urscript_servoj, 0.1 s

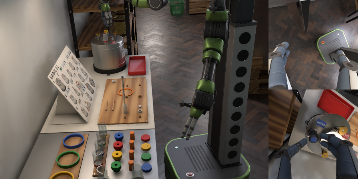R joints 36 19 86 -20 -75 -146, 503 -567 279, -3 7 -100, -33 94 8, 35, tips 0 -25 144, 12 27 146, -12 27 146. L joints 58 -5 64 15 -107 -8, 240 339 12, 21 -27 -94, -52 -84 12, 126, tips 0 75 145, 12 -74 147, -12 -74 147. Torso joints 817. Base. Camera 670 1498 868, -14 -87 -47, -98 19 -6
servoj([0.6306, 0.3349, 1.4945, -0.3495, -1.3098, -2.5422]) # right
rq_move(184) # right
set_thumb([0.000, -0.025, 0.144]) # right
set_index([0.012, 0.027, 0.146]) # right
set_middle([-0.012, 0.027, 0.146]) # right
servoj([1.0136, -0.0824, 1.1117, 0.2616, -1.8666, -0.1382]) # left
rq_move(0) # left
set_thumb([0.000, 0.075, 0.145]) # left
set_index([0.012, -0.074, 0.147]) # left
set_middle([-0.012, -0.074, 0.147]) # left
set_torso([0.817])
set_base([0.000, 0.000, 0.0000])

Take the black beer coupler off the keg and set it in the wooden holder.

servoj([0.6310, 0.3259, 1.4511, -0.3554, -1.2566, -2.5227]) # right
rq_move(159) # right
set_thumb([0.000, -0.033, 0.145]) # right
set_index([0.012, 0.032, 0.146]) # right
set_middle([-0.012, 0.032, 0.146]) # right
set_base([0.000, 0.000, 0.0002])
